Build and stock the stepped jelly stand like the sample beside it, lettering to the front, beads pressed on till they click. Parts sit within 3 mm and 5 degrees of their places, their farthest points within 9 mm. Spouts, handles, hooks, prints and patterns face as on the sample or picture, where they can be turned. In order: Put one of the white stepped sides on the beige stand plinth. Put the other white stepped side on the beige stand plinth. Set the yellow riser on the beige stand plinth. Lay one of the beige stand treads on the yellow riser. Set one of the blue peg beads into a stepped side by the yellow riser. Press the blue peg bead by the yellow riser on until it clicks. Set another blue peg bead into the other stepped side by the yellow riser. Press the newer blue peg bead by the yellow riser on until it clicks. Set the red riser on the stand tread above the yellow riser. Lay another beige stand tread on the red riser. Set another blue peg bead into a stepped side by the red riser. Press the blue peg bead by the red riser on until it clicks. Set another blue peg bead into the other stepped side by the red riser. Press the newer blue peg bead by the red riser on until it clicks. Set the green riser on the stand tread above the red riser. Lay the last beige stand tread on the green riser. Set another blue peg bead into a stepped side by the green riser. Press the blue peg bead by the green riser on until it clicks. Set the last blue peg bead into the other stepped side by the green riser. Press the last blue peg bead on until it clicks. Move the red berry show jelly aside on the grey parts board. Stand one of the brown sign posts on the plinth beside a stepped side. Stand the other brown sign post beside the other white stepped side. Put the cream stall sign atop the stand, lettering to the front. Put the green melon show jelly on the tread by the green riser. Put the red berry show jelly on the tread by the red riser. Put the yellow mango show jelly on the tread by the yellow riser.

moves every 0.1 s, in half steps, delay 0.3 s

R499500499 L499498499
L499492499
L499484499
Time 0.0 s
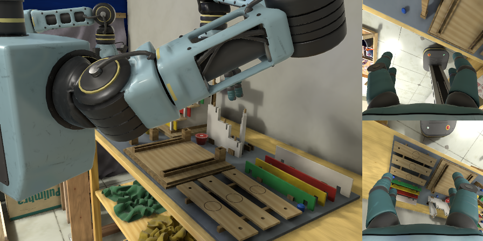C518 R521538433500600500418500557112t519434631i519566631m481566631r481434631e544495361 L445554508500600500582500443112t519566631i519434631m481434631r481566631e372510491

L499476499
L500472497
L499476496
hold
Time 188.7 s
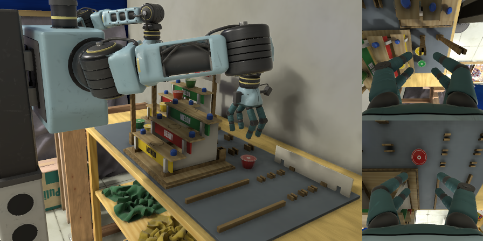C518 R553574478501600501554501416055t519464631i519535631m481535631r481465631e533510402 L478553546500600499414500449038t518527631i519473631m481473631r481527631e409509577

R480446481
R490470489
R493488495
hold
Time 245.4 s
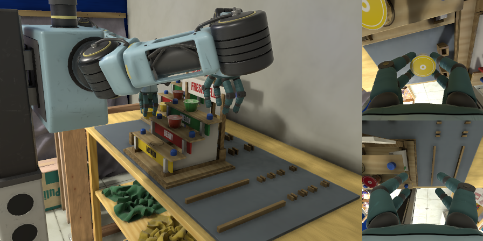C518 R533556463500600500554500416054t519464631i519535631m481535631r481465631e529508387 L473585552500600501534500406025t518521631i519480631m481480631r481522631e403515579

L479482371497488501500e567468485
L491488368497488501500
L511488368498486499500
L527490370498488499500
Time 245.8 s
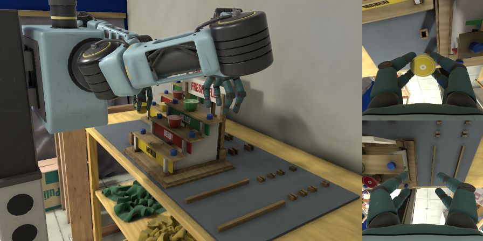C518 R533556463500600500554500416054t519464631i519535631m481535631r481465631e529508387 L469578533500600501540501408025t518521631i519480631m481480631r481522631e409510578

L545490376498488499500
L558492379497488501500e629478427
L567500385497490501500e622486419
L568512392498490499500
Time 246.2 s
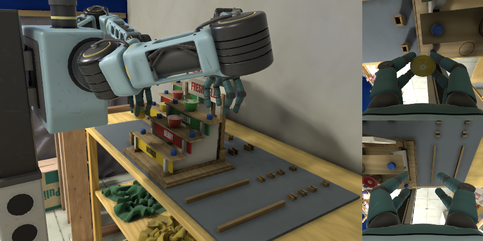C518 R533556463500600500554500416054t519464631i519535631m481535631r481465631e529508387 L472576511500600501546501411025t518521631i519480631m481480631r481522631e429504571

L558534412
L544550432497494497500
L526554459
L511546479
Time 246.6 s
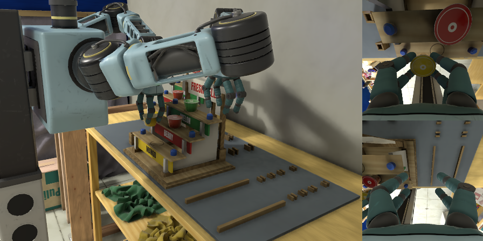C518 R534556463500600500554500416054t519464631i519535631m481535631r481465631e529508387 L484578493499600501551502414025t518521631i519480631m481480631r481522631e448503557

L503528493498498499500
hold
L498504499
hold
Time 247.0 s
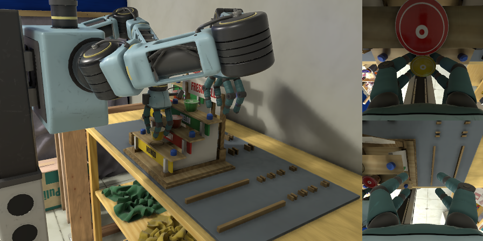C518 R534556463500600500554500416054t519464631i519535631m481535631r481465631e529508387 L487586488499600500553501415025t518521631i519480631m481480631r481522631e455507552

hold
hold
hold
hold
L497498501
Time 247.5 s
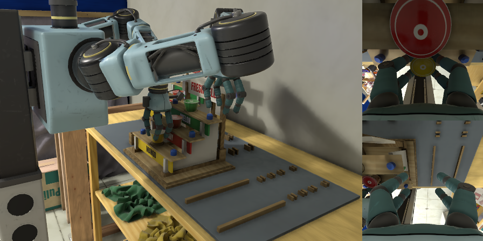C518 R534556463500600500554500416054t519464631i519535631m481535631r481465631e529508387 L487587488499600500553500415025t518521631i519480631m481480631r481522631e455507552

L497498503
hold
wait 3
L497504503501500498500
L494510504502500496500
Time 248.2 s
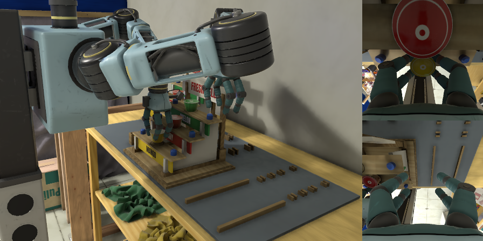C518 R534556463500600500554500416054t519464631i519535631m481535631r481465631e529508387 L487587488499600500553500415025t518521631i519480631m481480631r481522631e455507552

L494514504
L495512502
L497508501
hold
hold
